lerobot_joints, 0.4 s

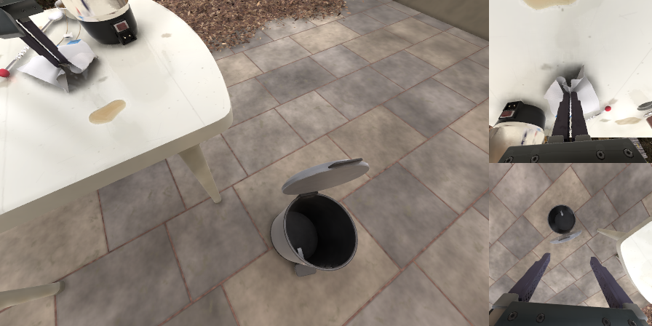R joints 89 32 -69 88 -91 111 -124, 374 -149 1035, 0 0 -100, 0 100 0, 80. L joints 70 62 -97 71 59 -57 84, 397 476 827, 23 38 -90, -86 52 0, 3. Torso joints 560. Camera 161 16 1025, 45 12 -89, 25 -97 0
{"right_j1.pos": 89.1, "right_j2.pos": 32.1, "right_j3.pos": -68.9, "right_j4.pos": 88.2, "right_j5.pos": -91.4, "right_j6.pos": 110.5, "right_j7.pos": -124.2, "right_grip.pos": 100, "left_j1.pos": 70.0, "left_j2.pos": 62.1, "left_j3.pos": -97.2, "left_j4.pos": 71.3, "left_j5.pos": 59.4, "left_j6.pos": -57.0, "left_j7.pos": 84.0, "left_grip.pos": 3, "t1.pos": 559.8}

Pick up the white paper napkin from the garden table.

{"right_j1.pos": 89.1, "right_j2.pos": 32.1, "right_j3.pos": -69.0, "right_j4.pos": 88.3, "right_j5.pos": -91.4, "right_j6.pos": 110.5, "right_j7.pos": -124.2, "right_grip.pos": 100, "left_j1.pos": 71.1, "left_j2.pos": 67.7, "left_j3.pos": -94.8, "left_j4.pos": 92.8, "left_j5.pos": 62.2, "left_j6.pos": -67.8, "left_j7.pos": 93.2, "left_grip.pos": 1, "t1.pos": 559.9}
